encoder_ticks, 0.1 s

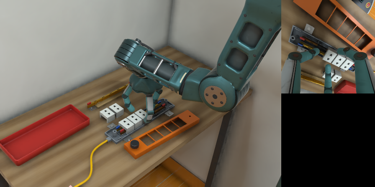R joints -12 4 89 -40 -98 -85, 401 -6 39, 0 0 -100, -4 100 0, 57, tips 0 -36 152, 32 19 152, -32 19 153. Torso joints 734. Base. Camera -174 577 733, 57 -56 -61, -67 -74 5
1917,2098,3056,1594,933,1082,57,0,-36,152,32,19,152,-32,19,153,734,0,0,2048

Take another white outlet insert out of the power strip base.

1916,2100,3027,1596,953,1101,57,0,-36,152,32,19,152,-32,19,153,734,0,0,2048
